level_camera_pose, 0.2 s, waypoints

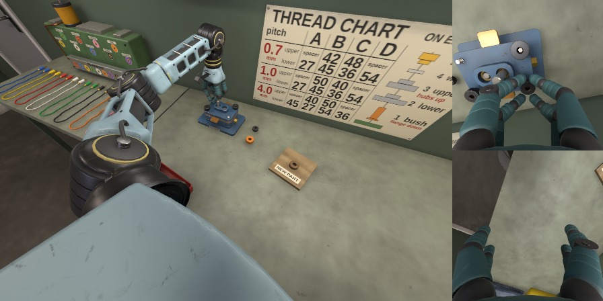R 406 245 -36, -1 100 -1, -4 1 100, 112, tips 19 -66 131, 19 66 131, -19 66 131, -19 -66 131. L -47 428 609, 0 100 0, -77 0 63, 4, tips 19 10 131, 19 -10 131, -19 -11 131, -19 11 131. Base. Head 47 52. Camera 515, 0 79 61, 100 0 0
R602561241499600499496501600112t500500500i500500500m500500500r500500500 L488607402500600500423500563004t500500500i500500500m500500500r500500500 B500500500 E500500

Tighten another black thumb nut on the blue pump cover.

L488608402500600500416500554001t500497500i500500499m500505500r500495500
